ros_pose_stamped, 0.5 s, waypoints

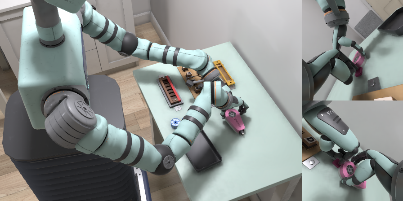R 565 -36 827, 0 0 -100, 98 18 0, 54, tips 13 6 104, 18 74 105, 4 72 105. L 560 -1 820, 24 -41 -88, -45 76 -47, 0, tips 18 -37 67, 15 -40 104, 6 -36 63. Base. Camera 206 -812 1959, 5 62 -78, 98 -16 -6
right_pose: {position: {x: 0.5647, y: -0.0365, z: 0.8269}, orientation: {x: 0.641, y: 0.767, z: 0.000, w: 0.002}}
right_gripper: {position: 0.0545}
right_thumb: {thumb_x: 0.0127, thumb_y: 0.0060, thumb_z: 0.1044}
right_index: {index_x: 0.0177, index_y: 0.0737, index_z: 0.1054}
right_middle: {middle_x: 0.0035, middle_y: 0.0724, middle_z: 0.1052}
left_pose: {position: {x: 0.5597, y: -0.0015, z: 0.8198}, orientation: {x: -0.253, y: 0.937, z: -0.234, w: 0.063}}
left_gripper: {position: 0.0000}
left_thumb: {thumb_x: 0.0176, thumb_y: -0.0373, thumb_z: 0.0672}
left_index: {index_x: 0.0149, index_y: -0.0395, index_z: 0.1043}
left_middle: {middle_x: 0.0056, middle_y: -0.0365, middle_z: 0.0629}
base: {forward: 0.0000, left: 0.0000, turn_left: 0.000}

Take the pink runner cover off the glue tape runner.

right_pose: {position: {x: 0.5646, y: -0.0359, z: 0.8234}, orientation: {x: 0.641, y: 0.767, z: 0.000, w: 0.001}}
right_gripper: {position: 0.0338}
right_thumb: {thumb_x: 0.0127, thumb_y: 0.0120, thumb_z: 0.1044}
right_index: {index_x: 0.0177, index_y: 0.0680, index_z: 0.1054}
right_middle: {middle_x: 0.0034, middle_y: 0.0678, middle_z: 0.1054}
left_pose: {position: {x: 0.5590, y: 0.0006, z: 0.8069}, orientation: {x: -0.254, y: 0.937, z: -0.233, w: 0.063}}
left_thumb: {thumb_x: 0.0176, thumb_y: -0.0374, thumb_z: 0.0671}
left_index: {index_x: 0.0137, index_y: -0.0407, index_z: 0.1047}
left_middle: {middle_x: 0.0057, middle_y: -0.0365, middle_z: 0.0629}
base: {forward: -0.0001, left: 0.0000, turn_left: 0.000}
